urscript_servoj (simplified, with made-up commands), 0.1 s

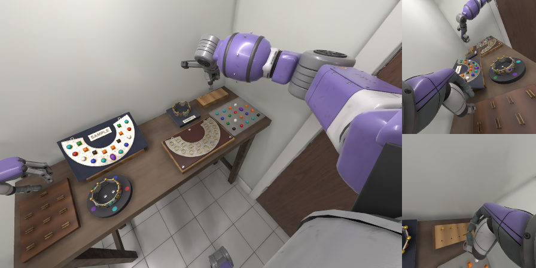R joints 93 53 -72 80 39 -79 69, 606 -405 103, -8 -11 -99, 75 -66 1, 0, tips 17 36 106, 20 54 108, 6 44 66, -11 42 58. L joints 83 58 -68 78 121 -56 -72, 538 245 74, 7 -19 -98, -31 93 -20, 16, tips 15 -31 124, 24 -61 125, 6 -62 125, -10 -40 66. Torso joints 431. Base. Head -34 52. Camera 149 -42 507, 51 -34 -79, -56 -83 0
right: servoj([1.6220, 0.9175, -1.2633, 1.3938, 0.6749, -1.3862, 1.1997])
right: rq_move(255)
right: set_thumb([0.017, 0.036, 0.106])
right: set_index([0.020, 0.054, 0.108])
right: set_middle([0.006, 0.044, 0.066])
right: set_ring([-0.011, 0.042, 0.058])
left: servoj([1.4523, 1.0090, -1.1934, 1.3531, 2.1154, -0.9827, -1.2566])
left: rq_move(214)
left: set_thumb([0.015, -0.031, 0.124])
left: set_index([0.024, -0.061, 0.125])
left: set_middle([0.006, -0.062, 0.125])
left: set_ring([-0.010, -0.040, 0.066])
set_torso([0.431])
set_base([0.000, 0.000, 0.0000])
set_head([-0.5899, 0.9034])

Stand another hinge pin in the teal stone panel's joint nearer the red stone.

right: servoj([1.5973, 0.9250, -1.2790, 1.6319, 0.6558, -1.4916, 1.2971])
right: set_thumb([0.018, 0.039, 0.104])
right: set_index([0.020, 0.052, 0.106])
right: set_middle([0.006, 0.045, 0.066])
left: servoj([1.4519, 1.0091, -1.1937, 1.3532, 2.1148, -0.9819, -1.2566])
left: rq_move(213)
left: set_index([0.024, -0.062, 0.126])
